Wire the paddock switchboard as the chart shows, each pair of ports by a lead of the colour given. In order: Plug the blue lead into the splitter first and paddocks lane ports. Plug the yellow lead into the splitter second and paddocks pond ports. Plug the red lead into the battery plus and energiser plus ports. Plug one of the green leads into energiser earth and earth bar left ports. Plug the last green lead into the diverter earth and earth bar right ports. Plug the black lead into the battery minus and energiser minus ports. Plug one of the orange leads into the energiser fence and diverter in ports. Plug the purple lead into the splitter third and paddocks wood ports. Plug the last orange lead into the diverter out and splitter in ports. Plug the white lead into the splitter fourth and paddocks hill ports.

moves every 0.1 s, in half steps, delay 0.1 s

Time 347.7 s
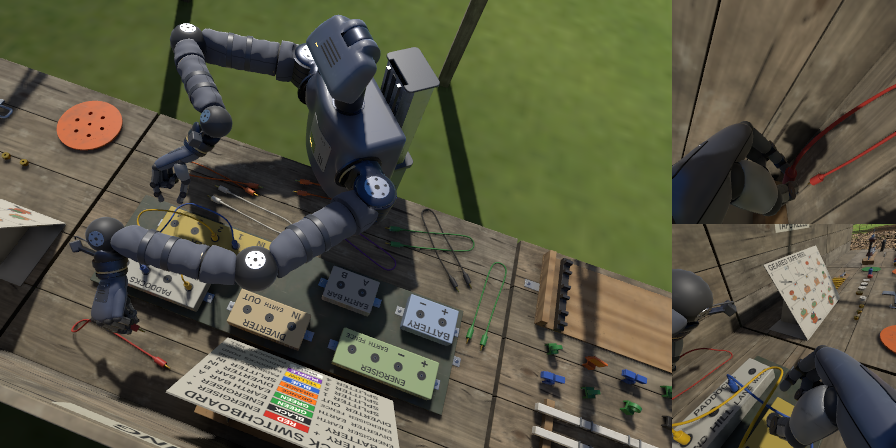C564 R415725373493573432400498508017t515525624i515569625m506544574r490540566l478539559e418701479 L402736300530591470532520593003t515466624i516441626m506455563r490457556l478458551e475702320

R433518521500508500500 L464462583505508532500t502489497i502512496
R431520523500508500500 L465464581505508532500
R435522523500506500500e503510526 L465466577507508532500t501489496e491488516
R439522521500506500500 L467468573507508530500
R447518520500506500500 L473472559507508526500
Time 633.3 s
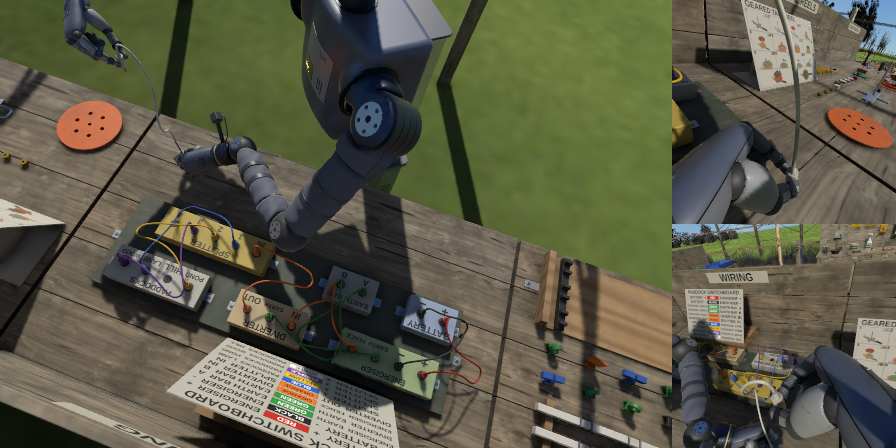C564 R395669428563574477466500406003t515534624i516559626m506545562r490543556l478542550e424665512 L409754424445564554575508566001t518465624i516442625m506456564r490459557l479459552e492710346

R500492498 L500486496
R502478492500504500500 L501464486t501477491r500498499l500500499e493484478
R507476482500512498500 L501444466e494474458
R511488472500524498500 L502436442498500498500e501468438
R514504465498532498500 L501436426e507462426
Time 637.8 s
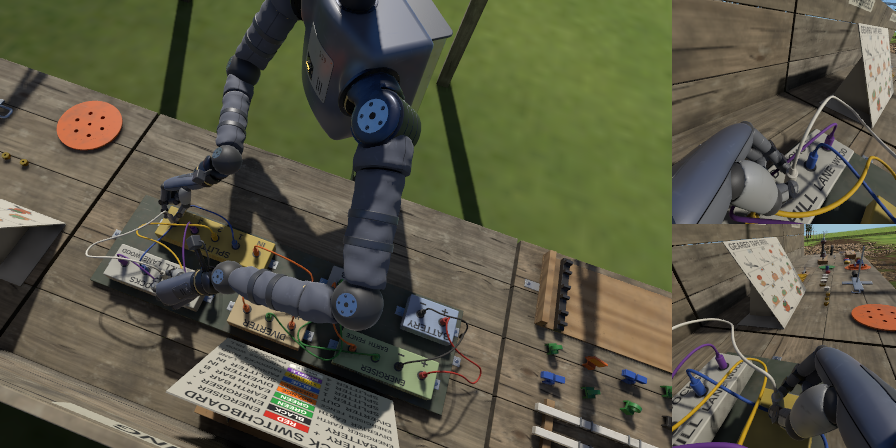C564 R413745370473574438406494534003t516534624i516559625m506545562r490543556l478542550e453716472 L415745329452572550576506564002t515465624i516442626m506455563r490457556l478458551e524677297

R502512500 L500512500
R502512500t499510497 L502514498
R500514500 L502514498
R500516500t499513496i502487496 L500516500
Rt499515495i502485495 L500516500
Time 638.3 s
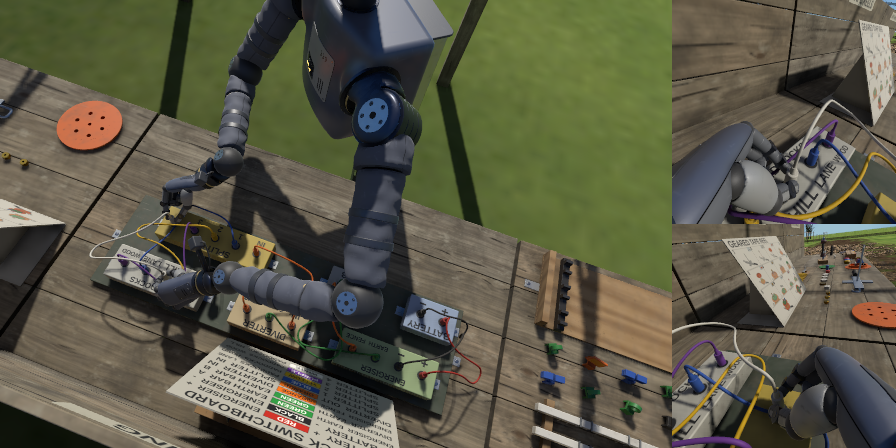C564 R413747370473574438406494534003t516534624i516559625m506545562r490543556l478542550e454716472 L415747329452572550576506564002t516465624i516442626m506455563r490457556l478458551e524679297

Rt500517494i503482494
Rt500518493i503480492
Rt500521492i504478491
Rt500522491i504477490
hold
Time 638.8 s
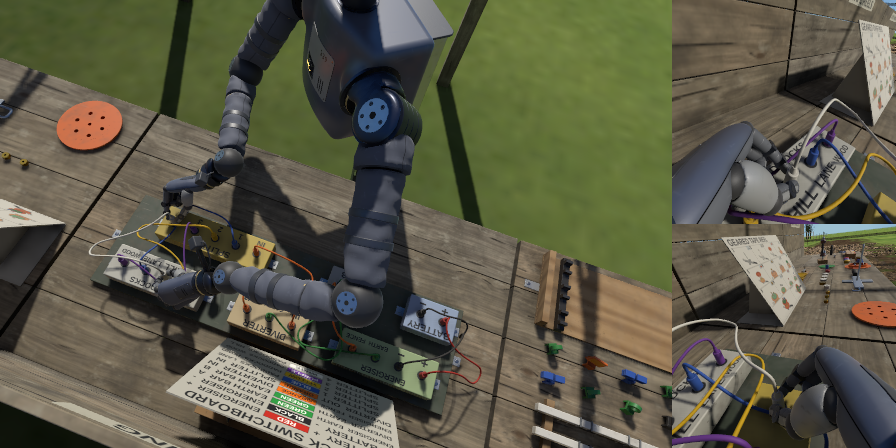C564 R413748370473574438406494534002t516535624i516559626m506545562r490543556l478542550e455716472 L415747329452572550576507564002t517465624i516442626m506455563r490457556l478458551e524679298

hold
hold
Rt502520492i499476489
R496504498
hold
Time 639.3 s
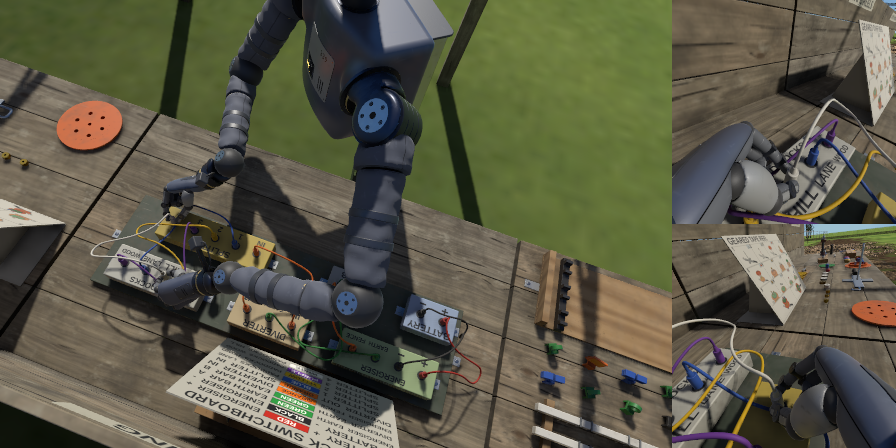C564 R413748370473574438406494534001t516536624i520559626m506545562r490543556l478542550e455716472 L415747329452572550576507564002t516465624i516442626m506455563r490457556l478458551e524679298

hold
hold
L502518500502500498500
L502520500502500496500
L502522500504500494500
L502522500
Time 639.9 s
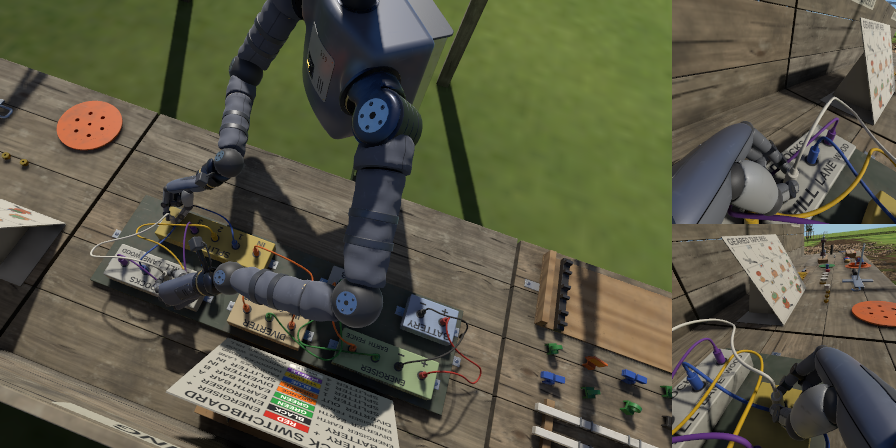C564 R413748370473574438406494534001t516536624i519559626m506545562r490543556l478542550e455716472 L415748329452572550576506565002t516465624i516442626m506455563r490457556l478458551e524679298

L502524500502500496500
L502526500502500496500
L502526502
hold
hold
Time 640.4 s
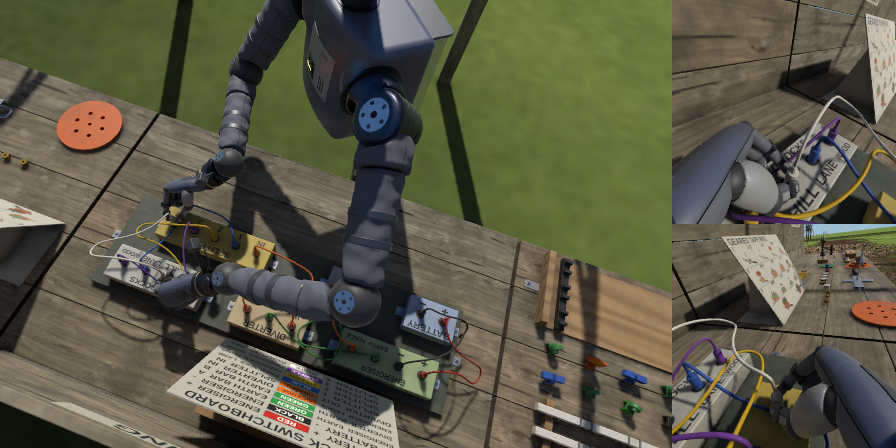C564 R413748370473574438406494534001t516536624i518559626m506545562r490543556l478542550e455716471 L415748329453572551576503565001t517465624i516442626m506455563r490457556l478458551e523679298

R498512498500500496500t504530486i504467482m500500501l501500501 L504520502500502498500t502468485i506532483
R498518498498500494500t504534482i505463478 L502516502500502500500t503463481i507536479
R500524498498500492500t504535482 L502522502500502498500i507537479
R502528498500500492500i507462478e498500502 L502528502502502496500
R502532500500500492500 L502532502504502494500
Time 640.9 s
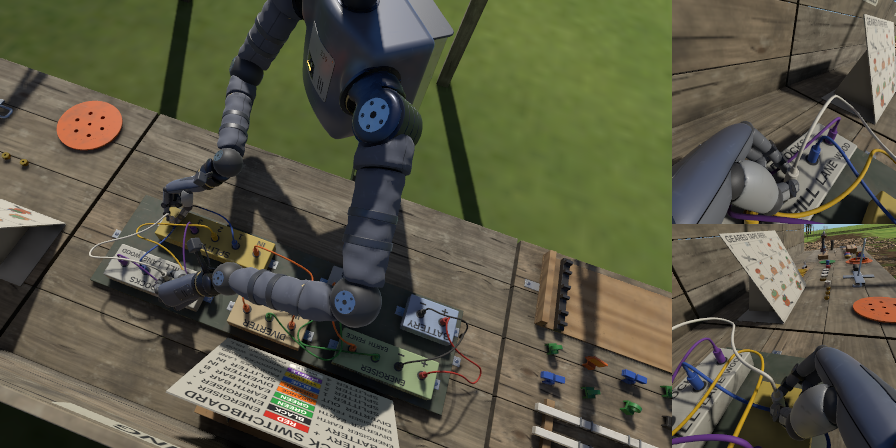C564 R413749370475573437406497534001t516536623i517559626m506545563r490543556l478542551e455716472 L415748329453572551576504565001t517464624i516442625m506455563r490457556l478458551e523679298

R502536498500498492500 L502536502504500494500
R502534498502500492500 L502536502504500494500
R502526498504500494500 L504534504502502496500
R502516498506500502500 L502524504496502502500
R502508498508500508500 L502516502492502506500
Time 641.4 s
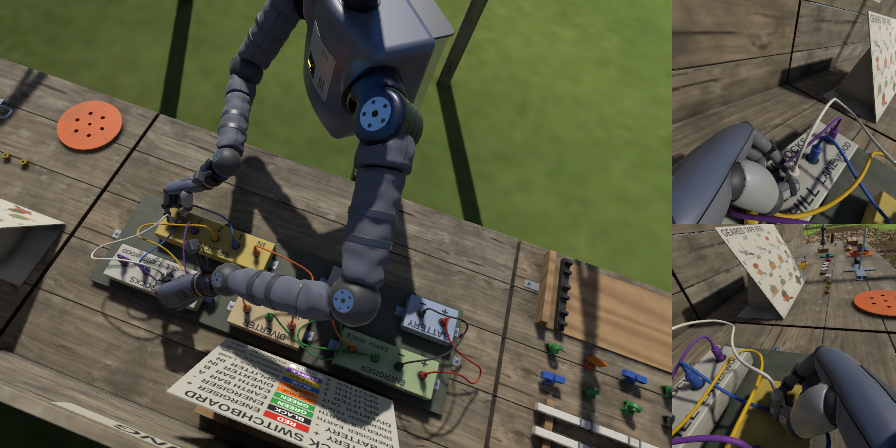C564 R413750370476573436406500534000t516537623i517559626m506545563r490543556l479542551e454716472 L415749329454572552576502565000t518464624i517442626m506455563r490457556l478458551e522679298

R500506498506500506500 L502514502
hold
hold
hold
L500514502502502498500
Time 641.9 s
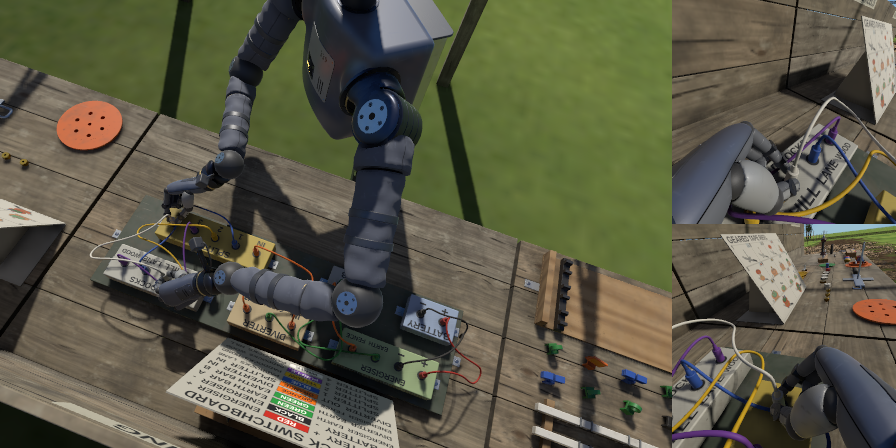C564 R413750370473573438406494534001t515537623i516559626m506545563r490543556l479542551e455716471 L415749329452573549576506565000t518464624i516442626m506455563r490457556l478458551e525681298

L500514502504502496500
L502520502504500494500
L502526502504500494500
L502532502504502494500
L504536504504502494500
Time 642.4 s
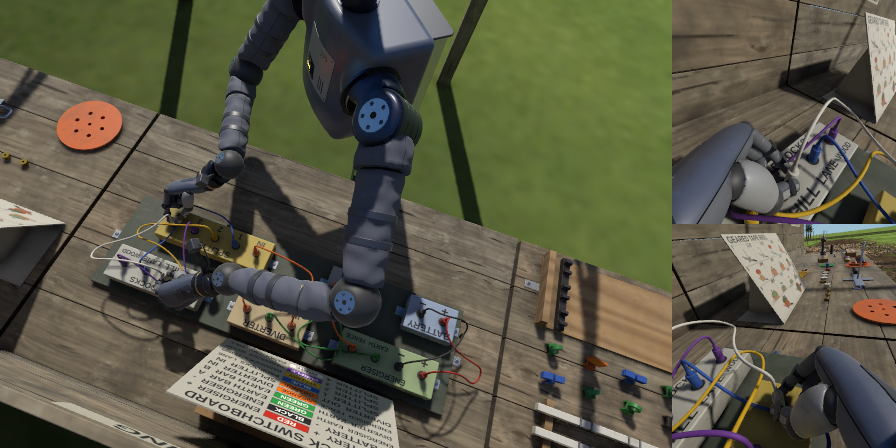C564 R413750370473573438406494534001t515537623i516559626m506545563r490543556l479542551e455716471 L415749329454572551576503565000t518464624i516442626m506455563r490457556l478458551e523679298

L504538504504500494500
L504540504504500494500
L504540506502502494500
L506538506
hold
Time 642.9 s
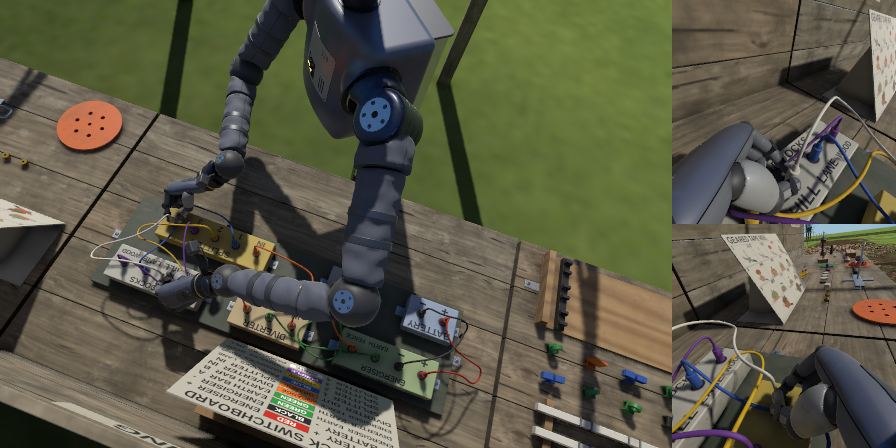C564 R413750370473573438406494534001t515537623i516559626m506545563r490543556l479542551e455716471 L415749329454572553576501565000t520464624i517441626m506455563r490457556l478458551e522679298

L504538504
hold
L502536504
L502536506
L502534506
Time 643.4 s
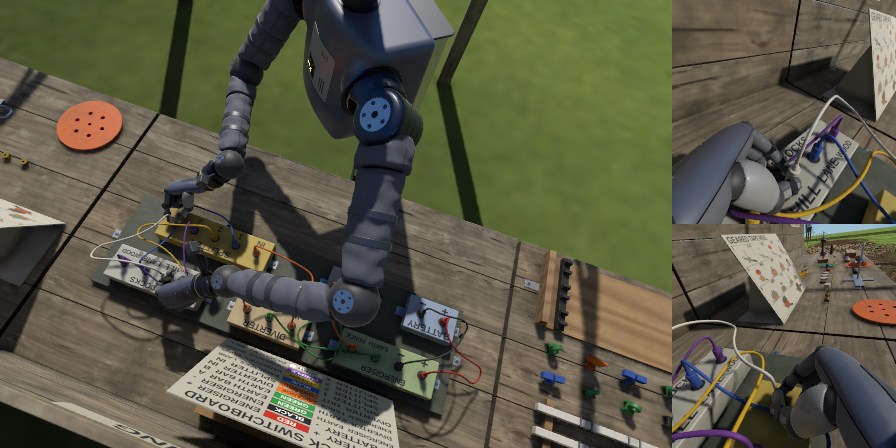C564 R413750370473573438406494534001t515537623i516559626m506545563r490543556l479542551e455716471 L415750328455572553576500565000t521464624i517442626m506455563r490457556l478458551e522679298

L502524506496502502500
L502514504492502508500e514522509
R500508500 L500512504494500506500e512516507
hold
hold
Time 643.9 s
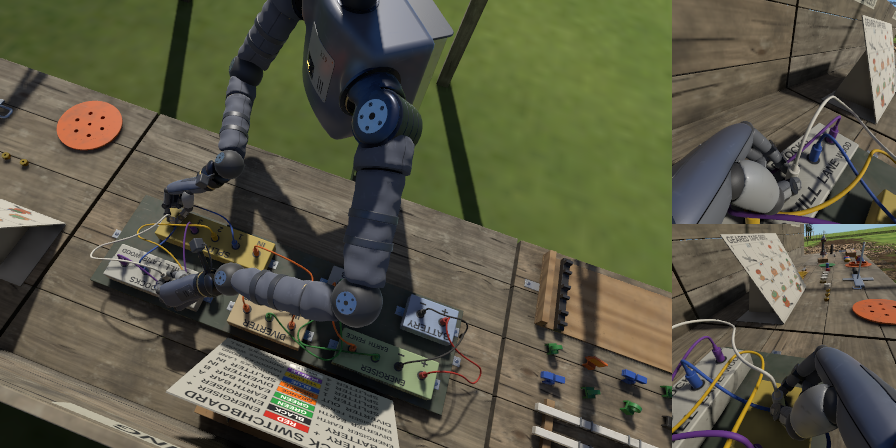C564 R413750370473573438406494534001t515537623i516559626m506545563r490543556l479542551e455716472 L415749329452573549576507565000t521463624i516442626m506455563r490457556l478458551e524681298

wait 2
Lt498474488i505527486m500500502r500501502l500501501
Lt496494497i501507496m500501504r500501504l501502506
Lt494509501i499492500m500503508r500503507l501502505
Lt494512501i499490500m500501509r500502507
Lt494513501i499489501r500501505l500500502
Lt496509500i499494500
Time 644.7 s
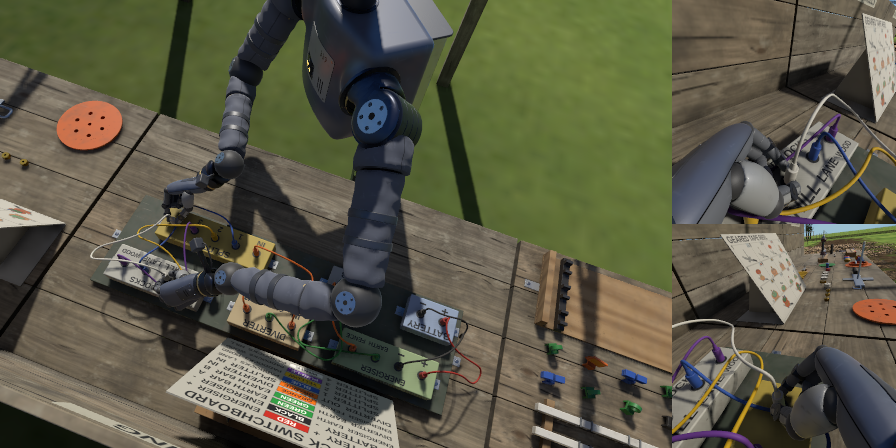C564 R413750370473573438406494534001t515537623i516559626m506545563r490543556l479542551e455716472 L415750329452573549576506565008t517470624i515436625m507458571r490460563l479461556e524681298

Lt497506499i500499500m500500502r500500502l500500502
L500504498r500500501
L500498498t498501500l500500502
L500490498t501490499i501507499m500500499l501500501
L498484498t503476495i503520494m500500497r500500498l501500499
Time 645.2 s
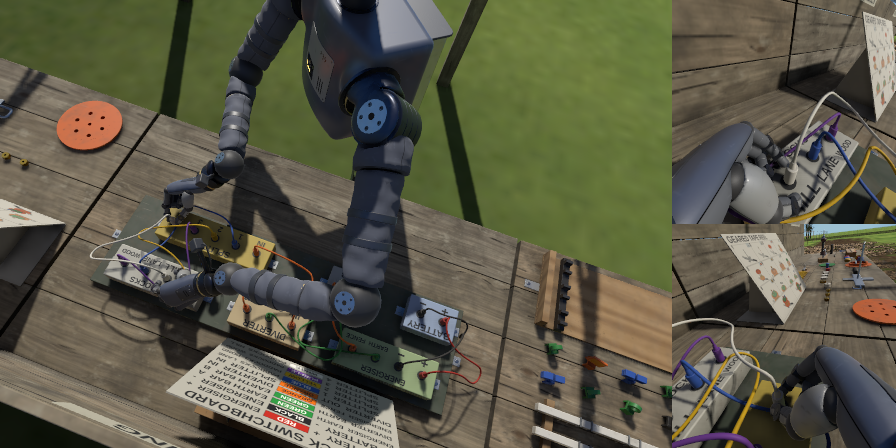C564 R413750370473573438406494534001t515537623i516559626m506545563r490543556l479542551e455716472 L415750329452573550576506565021t514479624i515431625m507457575r490460566l478461558e524681298

L498486498t504465488i505530487r500500497l501500497
L500492498t500506502i499492502m499500501r500500501l500500501
L498494498t499512503i498487503r500500502l500500502
Lt500514503i499486503l500500502
L500500500t500507501i499494501l500500501
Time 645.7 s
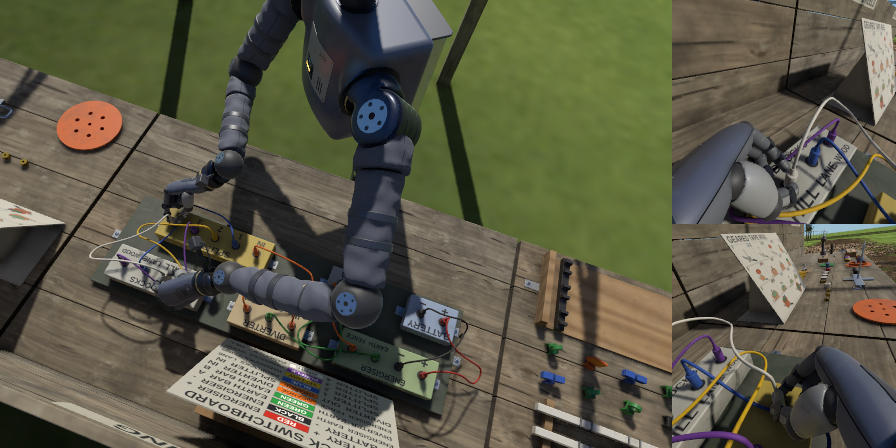C564 R413750370473573438406494534001t515537623i516559626m506545563r490543556l479542551e455716472 L415747329452573549576506565010t515471624i515435625m506457574r490460566l479461559e524679297

Lt500501500i500501500
Lt500498499
hold
L498502502t500498500
hold
hold
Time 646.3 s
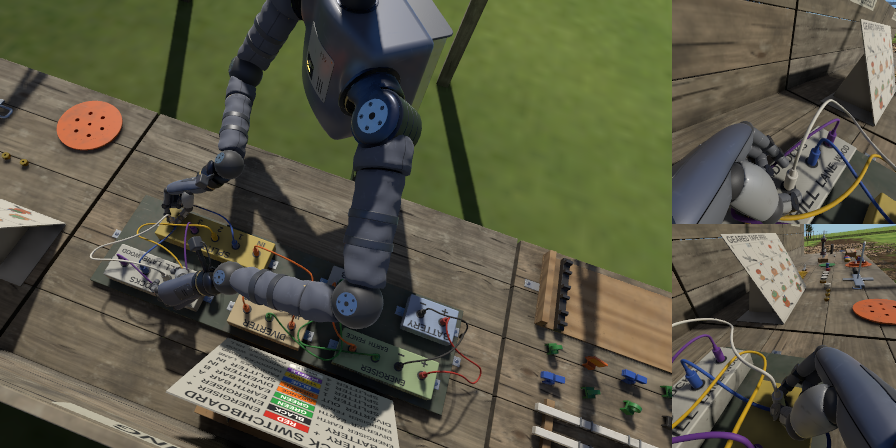C564 R413750370473573438406494534001t515537623i516559626m506545563r490543556l479542551e455716472 L415747329452572550576506565016t515475624i515431626m506457574r490460566l479461560e524679297

hold
hold
L498500500
L498498500
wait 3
Lt500494500i500506500
hold
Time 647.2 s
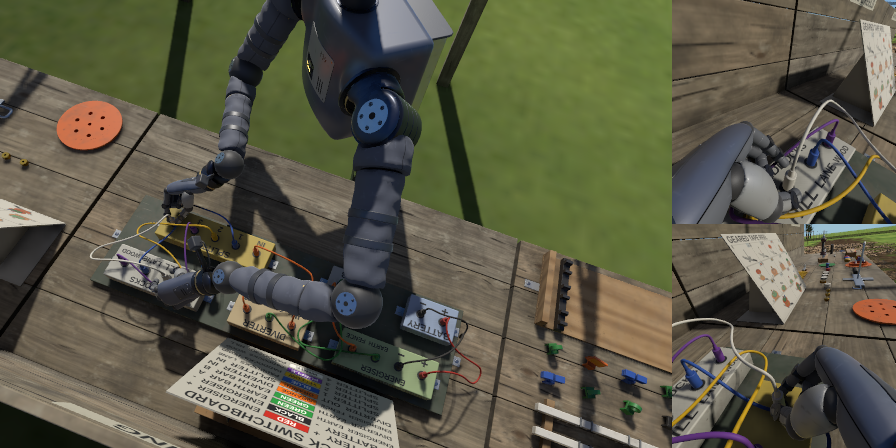C564 R413750370473573438406494534001t515537623i516559626m506545563r490543556l479542551e455716472 L415747329452572550576506565016t515475625i515431626m506457574r490460566l479461560e524679297

Lt500494500i500506500
Lt500495500i501506500
Lt500495500i501506500
Lt500495500i501506500
Lt500493498i500507498
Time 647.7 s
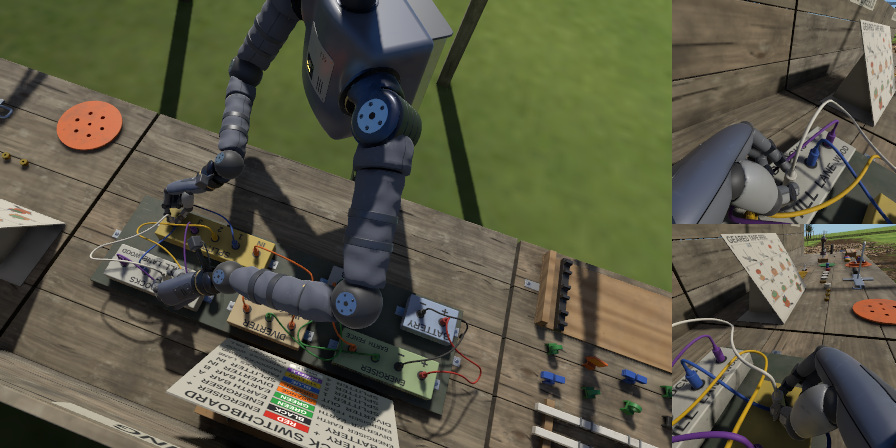C564 R413750370473573438406494534001t515537623i516559626m506545563r490543556l479542551e455716472 L415747329452572550576506565004t515467625i516440626m506457574r490460566l479461560e524679297

Lt501481494i502519493m501500498r500500498l500500498
Lt503471488i505529487m501500497r500500497l501500497
Lt503469486i506531485m500500497
Lm500500497r500500497l501499497
Lt503470487m500500497r500500497
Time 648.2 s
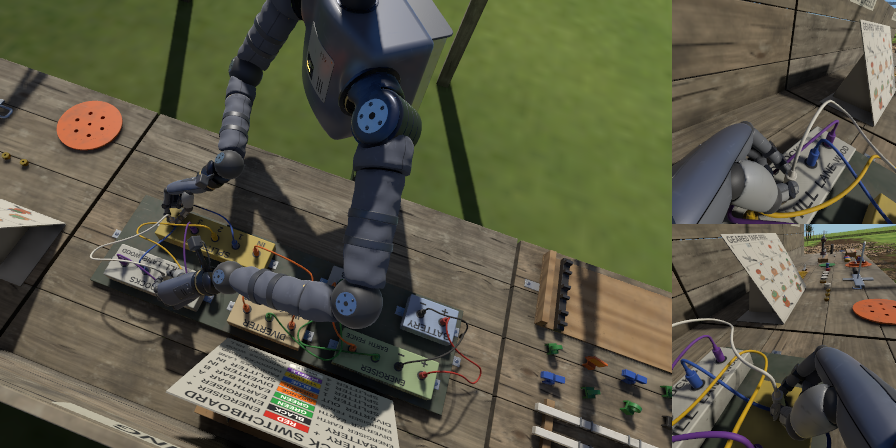C564 R413750370473573438406494534001t515537623i516559626m506545563r490543556l479542551e455716472 L415747329452572550576506565001t515465625i516442626m507457572r490460564l479461557e524679297

Lm500500497r500500497l500500498
Lm500500497r500500497l500500498
hold
L500504500t505463481i508537479m500500497r500499497l500499498
L500510502502500498500t505461480i508538478m500500497l500499498
L500516502502500496500t505461479i508538477m500500497
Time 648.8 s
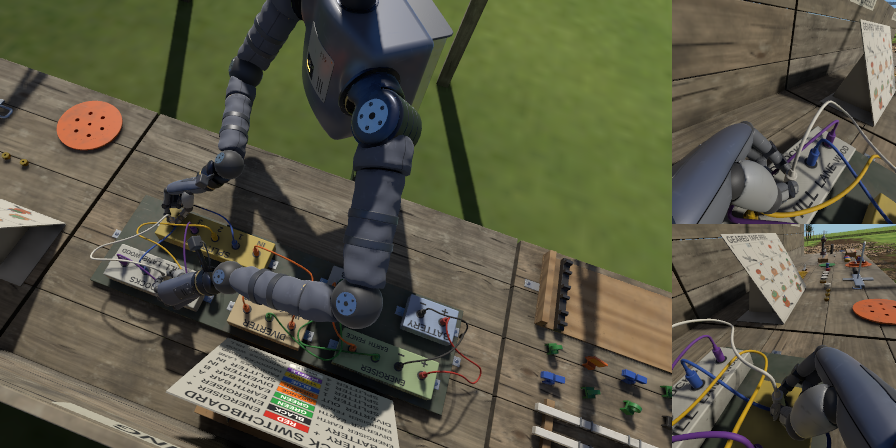C564 R413750370473573438406494534001t515537623i516559626m506545563r490543556l479542551e455716472 L415747329452572550576506565001t515465625i516442626m506457567r490460559l479460553e524679297

L500522502502500494500t505461479m500499498r500499499l500499499
L502526502504500494500
L502530502504500494500
L502534502502500492500i508539477m500499499r499499499l500500499
L502534504502502492500
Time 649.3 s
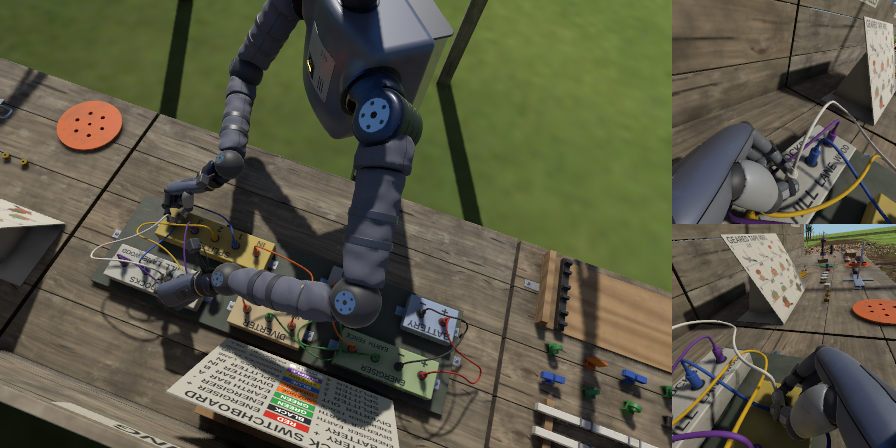C564 R413750370473573438406494534001t515537623i516559626m506545563r490543556l479542551e455716471 L415748329453572552576503565000t518464624i516442626m507455564r491459557l478458551e523679297

L502534506
hold
L502528506498500498500
L500518506494500504500
L500512504492500504500
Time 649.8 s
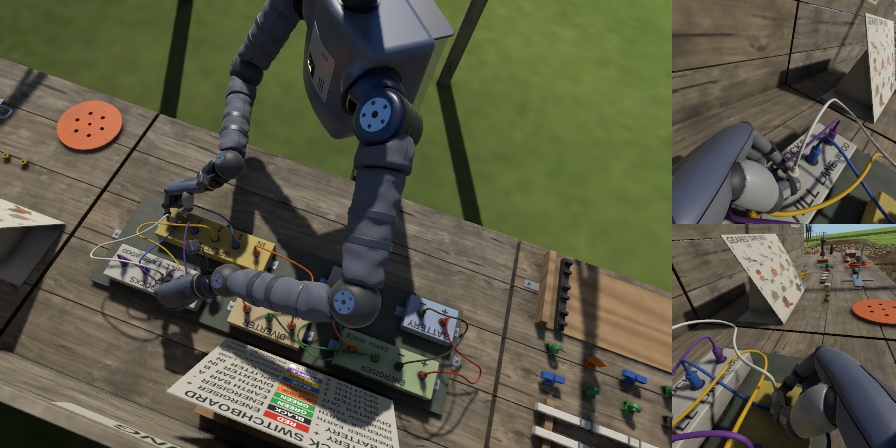C564 R413750370473573438406494534001t515537623i516559626m506545563r490543556l479542551e455716471 L415748329454572552576502564000t520463624i516441626m507455563r490458556l478458551e523678297

L500512504496500502500
hold
hold
L498514504502500496500
L498516504504500494500
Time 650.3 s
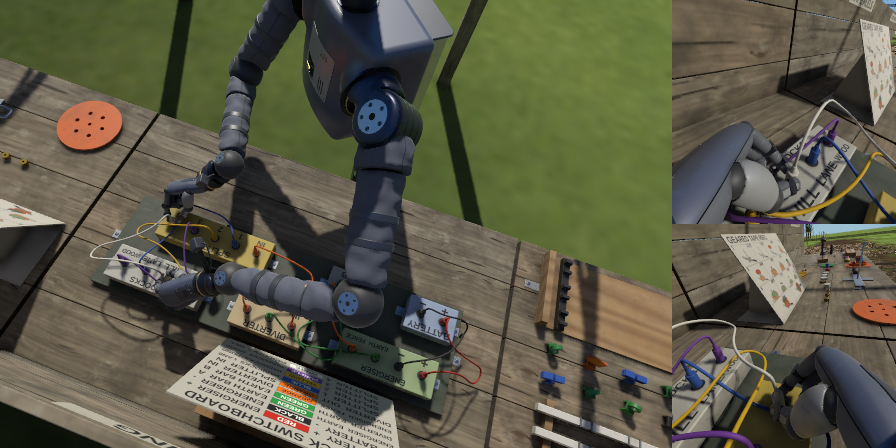C564 R413750370473573438406494534001t515537623i516559626m506545563r490543556l479542551e455716472 L415748329452572550576507564000t519463624i516442626m507455563r490458556l478458551e525681298

L498520504504500494500
L500526504504500492500
L500532506504500492500
L500536506504500492500
L502540506
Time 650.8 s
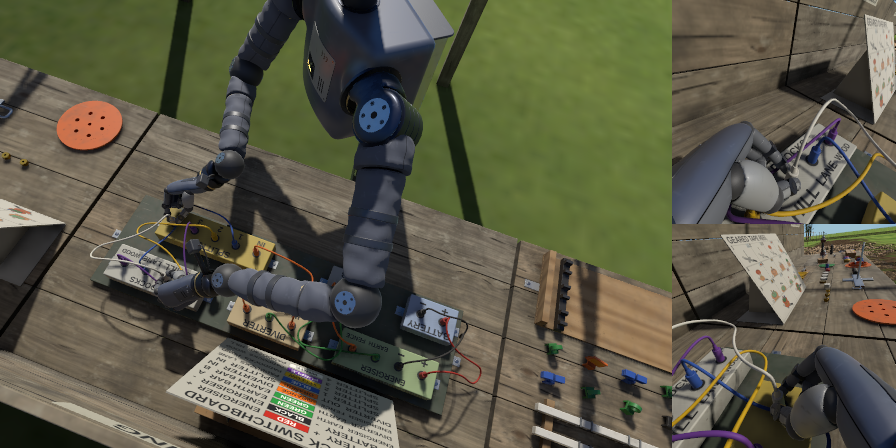C564 R413750370473573438406494534001t515537623i516559626m506545563r490543556l479542551e455716471 L415748329454572552576502565000t520463624i516442626m507455563r490458556l478458551e523679298

L502542506502500492500
L502540508
hold
L502538508
hold
L500536506
hold
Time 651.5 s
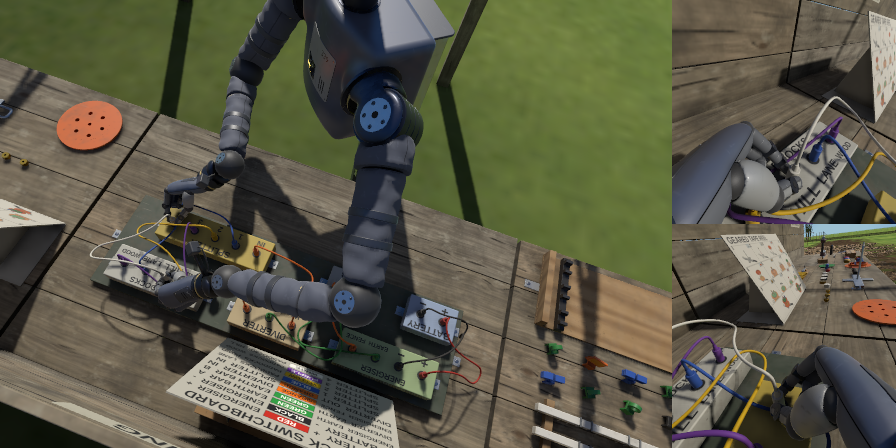C564 R413750370473573438406494534000t515537623i516560626m506545563r490543556l479542551e455716471 L415749328454571553576500565000t522463624i516442626m507455563r490458556l478458551e523679298

L500536508
L500534510
L500524508494500500500
L498514506490500506500
L498512506494500506500
hold
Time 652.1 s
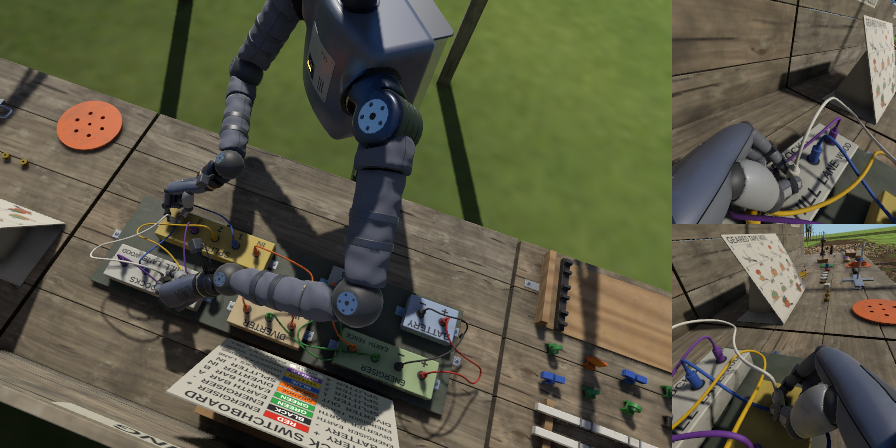C564 R413750370473573438406494534001t515537623i516559626m506545563r490543556l479542551e455716471 L415749328452572549576506565000t522463624i516442626m507455563r490458556l478458551e524680298

hold
Lt499463481i508539478r500499500
Lt497473488i505529486m500500502r500500501l500501501
Lt495494497i502508496m500501507r500501503l501502505
Lt493510500i499492499r500502508l501502508
Lt493512500i499490499m500501508r500501505
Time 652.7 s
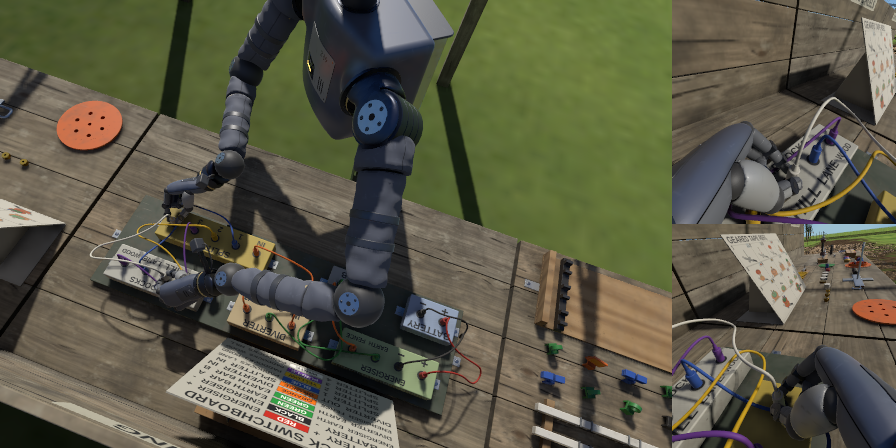C564 R413750370473573438406494534001t515537623i516559626m506545563r490543556l479542551e455716472 L415749328451572549576507565001t521464624i516441626m507456567r490459558l478460554e525682298

Lt493512500i498489500
Lt496510500m500501504r500500502l500500502
Li499498500
L500504500500500500500i500501500r500500502
L500498500r500500502
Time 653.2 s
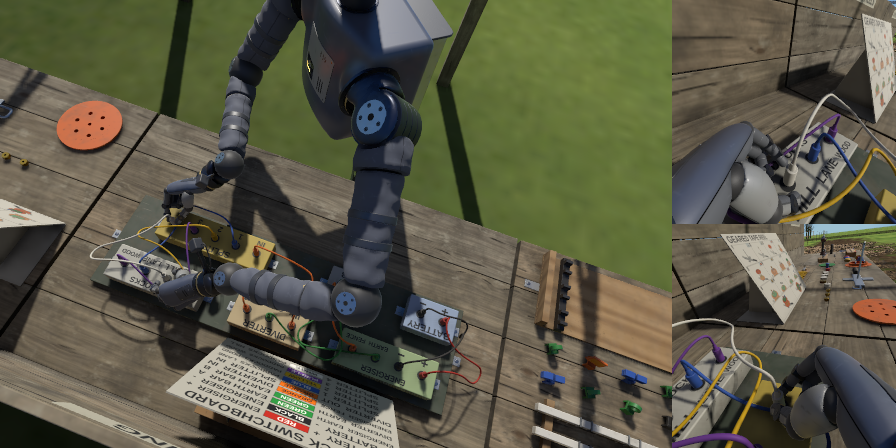C564 R413750370473573438406494534001t515537623i516559626m506545563r490543556l479542551e455716472 L415750329452572550576506565020t513478624i515430625m507457574r490460564l478461560e524682299

L500490500t500501500
L500486498t500500501
L500486496t500499500
L500492498t501498500
Lt501497500
